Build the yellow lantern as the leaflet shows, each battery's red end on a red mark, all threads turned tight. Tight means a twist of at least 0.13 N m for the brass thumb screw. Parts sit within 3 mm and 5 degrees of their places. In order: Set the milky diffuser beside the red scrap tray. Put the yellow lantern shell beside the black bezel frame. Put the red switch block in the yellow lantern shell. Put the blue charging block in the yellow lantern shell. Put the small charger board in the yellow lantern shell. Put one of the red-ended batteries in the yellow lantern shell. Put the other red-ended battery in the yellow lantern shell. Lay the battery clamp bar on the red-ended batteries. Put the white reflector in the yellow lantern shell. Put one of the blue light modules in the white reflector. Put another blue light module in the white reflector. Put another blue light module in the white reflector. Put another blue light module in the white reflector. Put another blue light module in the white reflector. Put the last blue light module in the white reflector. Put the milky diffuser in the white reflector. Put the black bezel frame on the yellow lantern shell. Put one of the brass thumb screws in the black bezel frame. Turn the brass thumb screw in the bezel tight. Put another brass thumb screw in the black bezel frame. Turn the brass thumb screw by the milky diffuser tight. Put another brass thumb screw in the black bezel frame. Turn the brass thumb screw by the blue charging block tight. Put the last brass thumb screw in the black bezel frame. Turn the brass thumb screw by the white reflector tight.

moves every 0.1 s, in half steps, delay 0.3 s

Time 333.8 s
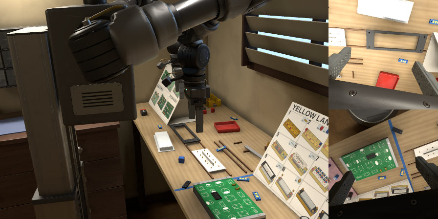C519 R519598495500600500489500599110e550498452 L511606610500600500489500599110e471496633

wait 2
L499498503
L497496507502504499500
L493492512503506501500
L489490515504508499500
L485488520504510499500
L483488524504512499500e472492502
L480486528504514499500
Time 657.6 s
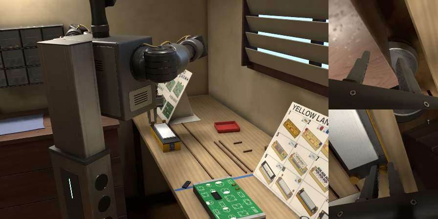C519 R478647633500600500401500490016e529555613 L429637670500600500590500456047e382542698

hold
hold
R500500500500490500500
R500500500500450500500
R500500500500408500500
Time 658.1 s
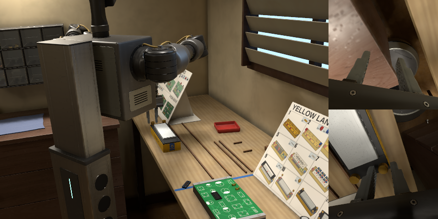C519 R478647634499600500401500490024e530555613 L429637670500600500590500456047e382542699

R501500497500378500500e488468503
R499500498502374499500
R500500500502372499500
R500500500500372500500
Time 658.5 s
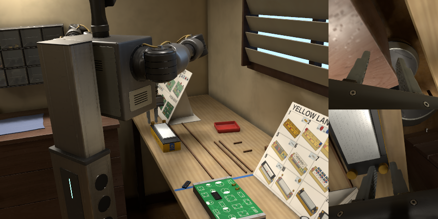C519 R478647634499600500407500463024e529554613 L429637670500600500590500456047e382542699

R500500500500372500500
R502500499500374500500e487466502
R500498500500374500500
R499498498500374500500
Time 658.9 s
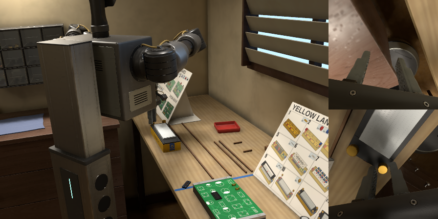C519 R478647634500600500474500404024e527547614 L429637670500600500590500456047e382542698

R499498498500372500500e496486501
R502500499501372502500
R501500502501372502500e500498500
R500500500503372501500e500500500
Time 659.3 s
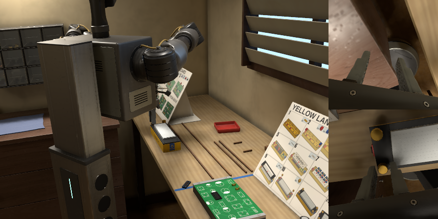C519 R477647633500600500552500415024e524542614 L429637670500600500590500456047e382542698

R499500498502372499500
R500498500502374499500e500504500
R500498500500372500500
R500500500500374500500e504508499
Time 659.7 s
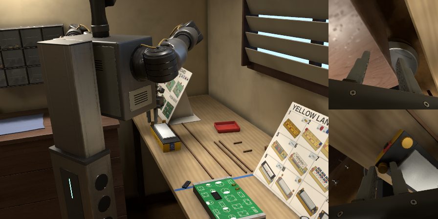C519 R478647633500600500598500480024e524541614 L429637670500600500590500456047e383542699

R502500499500372500500
R500500500500374500500e504502499
R500498500500372500500e504504499
R500500500500372500500
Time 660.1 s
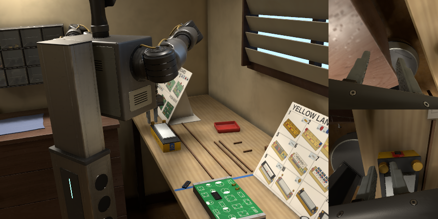C519 R478647634500600500587500550024e524541614 L429637670500600500590500456047e382542698

R500500500501372502500e500504500
R500500500500384500476
R499500498500422500500
hold
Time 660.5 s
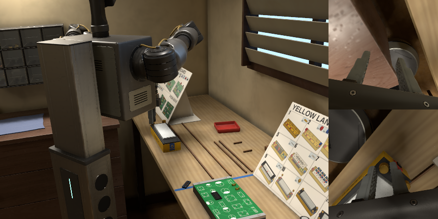C519 R478647634500600500513500599024e524541614 L429637670500600500590500456047e382542699

hold
R502500499500510500500
R502500499500550500500
R502500499500592500500
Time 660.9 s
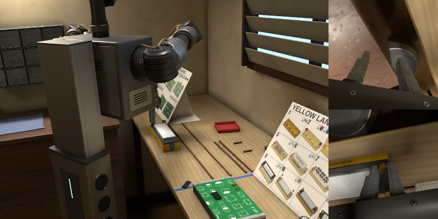C519 R477647634500600500468500595016e523541614 L429637670500600500590500456047e382542699

R502500499500620500500
R502500499500628500500
R501500497500628500500
R501500497500626500500
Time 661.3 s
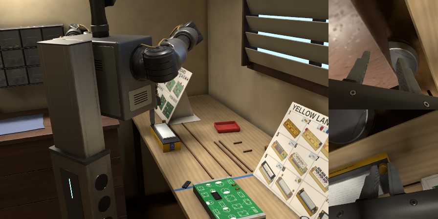C519 R477647634500600500495500600016e524543614 L429637670500600500590500456047e382542699

R501500497500628500500
R501500497498626501500
R499500498498628501500
R499500498498628501500e503508498
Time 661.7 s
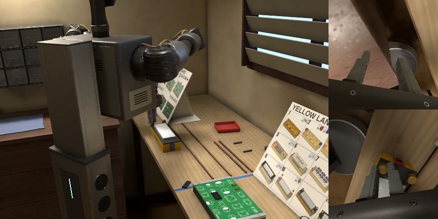C519 R478647634500600500577500564016e528550613 L429637670500600500590500456047e382542699

R499500498500628500500e498498501
R499500498500628500500
R499500498500628500500e500500500
R499500498498626501500e501498502
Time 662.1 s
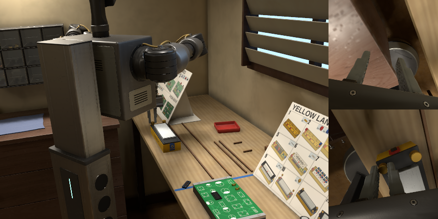C519 R478647634500600500600500498016e529554613 L429637670500600500590500456047e382542699

R499500498498626501500e501498502
R499500498498628501500e503498501
R500500500500628500500
R500500500500628500500e500498500
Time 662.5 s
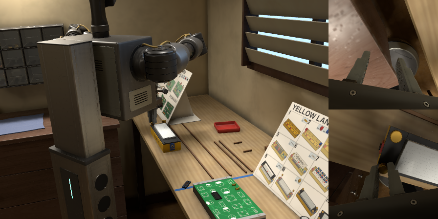C519 R478647634500600500559500419016e529553613 L429637670500600500590500456047e382542699

R498500501500628500500e498498501
R500500500500482500500e498492501
Re503508501
hold
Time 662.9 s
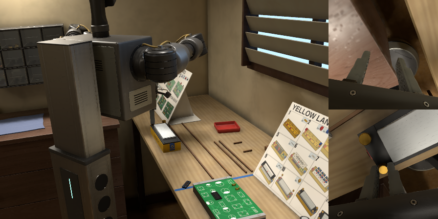C519 R478647633500600500481500402017e529553613 L429636670500600500590500456047e382542699

hold
hold
R502500499500504500500
R502500499500510500500
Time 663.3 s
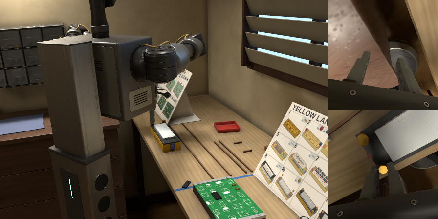C519 R477647633500600500498500400016e529554613 L429636670500600500590500456047e382542698

R502500499500516500500
R502500499500518500500
R500500500500518500500e499496503
R500500500500518500500
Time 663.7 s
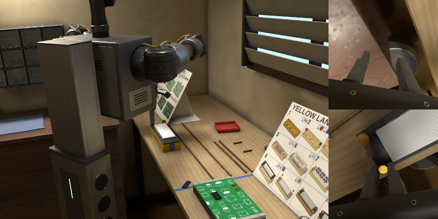C519 R478647633500600500497500400016e529554613 L429637670500600500590500456047e382542699

R500500500500514500500e494484502
R500500500500510500500
R500500500500506500500
R502500499500506500500
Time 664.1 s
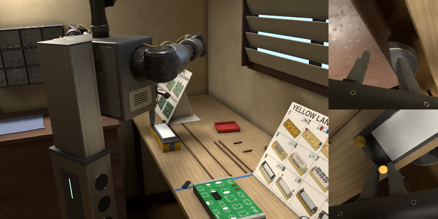C519 R478647633500600500484500401016e529554613 L429637670500600500590500456047e382542698

R502500499500506500500
R502500499500506500500e498492501
R500500500500506500500e498492501
R500500500500508500500
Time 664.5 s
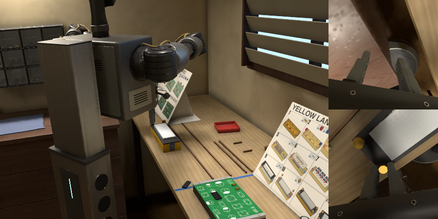C519 R478647633500600500480500402016e529553613 L429637670500600500590500456047e382542699

hold
R500500500500506500500
R500500500500506500500
R500500500500508500500
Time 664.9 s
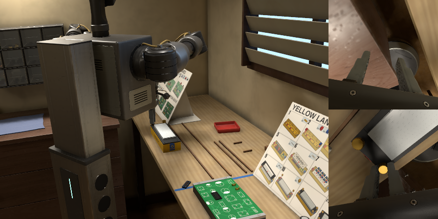C519 R478647633500600500476500403016e529552613 L429637670500600500590500456047e382543698

R500500500500508500500
hold
R499500498500506500500
R499500498500506500500
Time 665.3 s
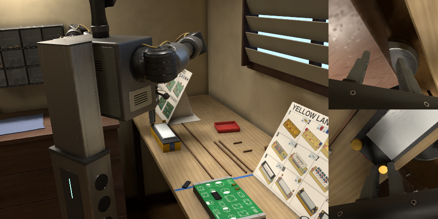C519 R478647633500600500473500404016e529552613 L429637670500600500590500456047e382543698

R499500498500508500500
hold
R500500500500506500500
R500500500500506500500
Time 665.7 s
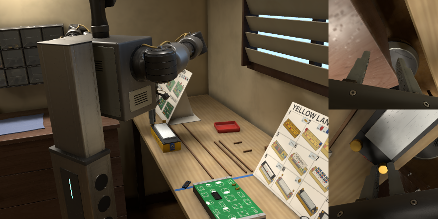C519 R478647633500600500470500405016e529552613 L429637670500600500590500456047e382543698

R500500500500508500500
R500500500500508500500
R500500500500508500500
R500500500500506500500
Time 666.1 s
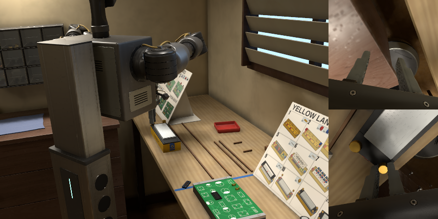C519 R478647633500600500466500406016e529552613 L429637670500600500590500456047e382543698

R500500500500506500500
R500500500500506500500
R499500498500508500500
R499500498500508500500
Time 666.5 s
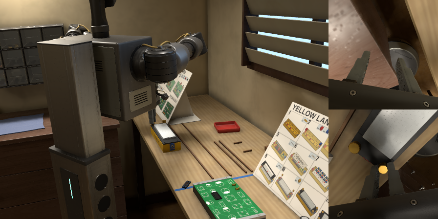C519 R478647633500600500463500407016e529553613 L429637670500600500590500456047e382543698

R500500500500508500500
R500500500500506500500
R500500500500510500500
R500500500500514500500
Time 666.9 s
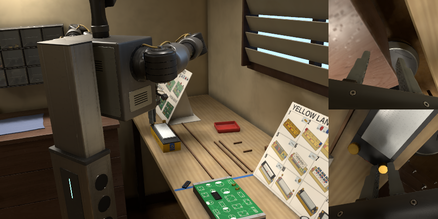C519 R478647634500600500459500409016e529553613 L429637670500600500590500456047e382543698

R502500499500514500500
R502500499500512500500
R501500497500508500500
R499500498500508500500
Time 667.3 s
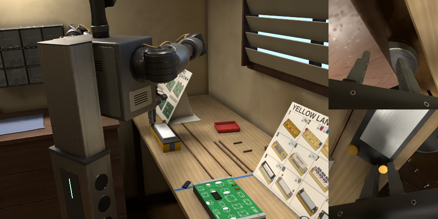C519 R478647634500600500453500411016e529553613 L429637670500600500590500456047e382543698

R499500498500506500500
R499500498500508500500
R499500498500510500500
R499500498500514500500
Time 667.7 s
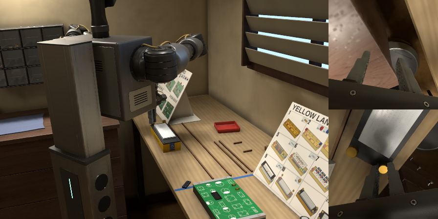C519 R478647634500600500449500414016e529554613 L429637670500600500590500456047e382543698

R501500497500518500500
R501500497500518500500
hold
hold
